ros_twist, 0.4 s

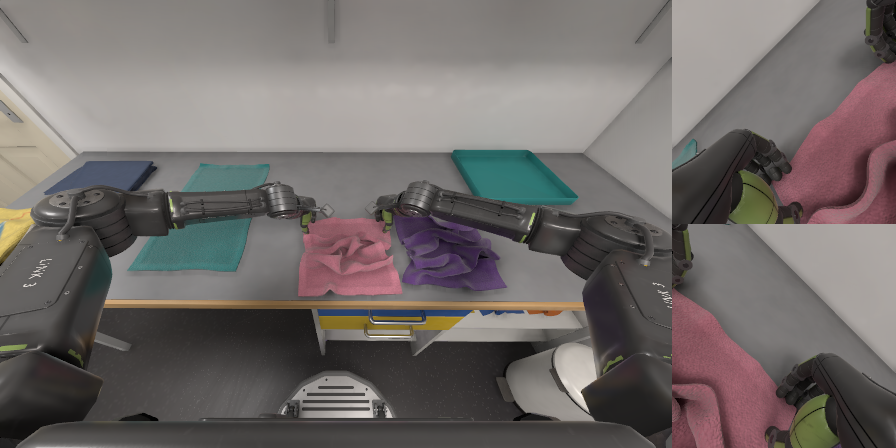R 568 -147 817, 1 1 -100, 98 20 1, 33, tips 15 22 124, 21 70 125, 4 70 125, -13 68 122, -28 71 109. L 561 84 817, 1 -1 -100, -98 21 -1, 33, tips 15 -23 124, 21 -71 125, 4 -70 125, -12 -70 121, -28 -72 109. Base. Head 0 49. Camera 100 0 1348, 66 0 -75, 0 -100 0

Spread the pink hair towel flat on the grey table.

right_twist: {linear: {x: -0.008, y: -0.002, z: 0.000}, angular: {x: 0.00, y: 0.00, z: 0.00}}
right_gripper: {position: 0.025}
right_thumb: {thumb_x: 0.001, thumb_y: -0.006, thumb_z: 0.001}
right_index: {index_x: 0.000, index_y: -0.015, index_z: 0.001}
right_middle: {middle_x: 0.000, middle_y: -0.013, middle_z: 0.000}
right_ring: {ring_x: 0.000, ring_y: -0.021, ring_z: 0.000}
right_little: {little_x: 0.000, little_y: -0.017, little_z: 0.000}
left_twist: {linear: {x: -0.008, y: 0.001, z: 0.000}, angular: {x: 0.00, y: 0.00, z: 0.00}}
left_gripper: {position: 0.020}
left_thumb: {thumb_x: 0.000, thumb_y: -0.008, thumb_z: 0.001}
left_index: {index_x: 0.000, index_y: 0.014, index_z: 0.000}
left_middle: {middle_x: 0.000, middle_y: 0.015, middle_z: 0.000}
left_ring: {ring_x: 0.000, ring_y: 0.017, ring_z: 0.000}
left_little: {little_x: 0.000, little_y: 0.019, little_z: 0.000}
cmd_vel: {linear: {x: 0.000, y: 0.000}, angular: {z: 0.000}}
head: {pan: 0.00, tilt: 0.00}
